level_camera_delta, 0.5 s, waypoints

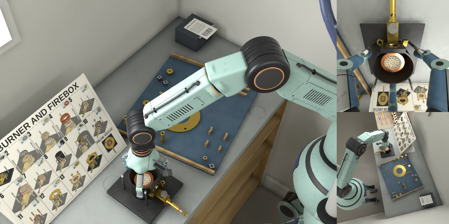R -77 1150 668, -1 100 -1, -93 -1 -38, 104, tips 0 -60 147, 52 30 147, -52 30 147. Base. Camera 1229, 0 78 62, 100 0 0

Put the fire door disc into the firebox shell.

R509436519500520500481t500512500i490495500m510494500
